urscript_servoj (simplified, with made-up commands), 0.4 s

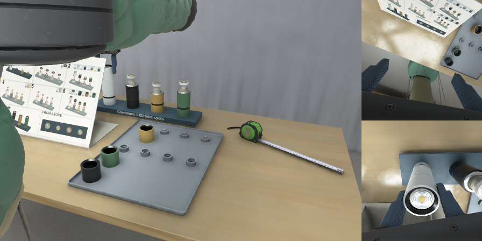R joints 84 6 -94 53 87 -82 45, 982 87 167, 0 0 -100, 4 -100 0, 51. L joints 108 50 -89 122 -73 97 -107, 619 175 482, 0 0 -100, 0 -100 0, 110. Torso joints 813. Camera -150 -400 511, 89 14 -43, 16 -99 1
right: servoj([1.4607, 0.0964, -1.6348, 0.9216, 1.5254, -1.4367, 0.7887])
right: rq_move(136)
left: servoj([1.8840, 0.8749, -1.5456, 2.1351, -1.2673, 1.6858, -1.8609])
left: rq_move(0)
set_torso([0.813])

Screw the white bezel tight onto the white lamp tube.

right: servoj([1.4630, 0.0970, -1.6405, 0.9222, 1.5304, -1.4325, 1.6594])
right: rq_move(159)
